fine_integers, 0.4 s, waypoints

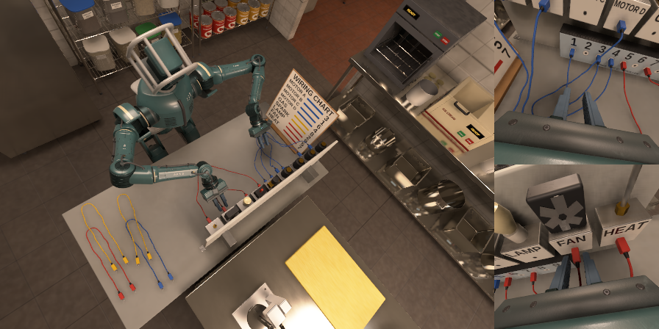R 605 -163 179, 73 -9 -67, -13 -99 -1, 24. L 510 261 129, 73 -9 -68, -13 -99 0, 24. Base. Camera 721 -419 1267, -15 41 -90, 71 68 19
60473,-16322,17936,28263,-1933,12463,2396,50990,26058,12870,28272,-1800,12384,2389,0,0,0

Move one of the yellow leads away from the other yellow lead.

53801,-15652,17887,28346,-1496,12399,2396,48339,19667,13318,28670,-561,12416,2389,-2,-2,-1
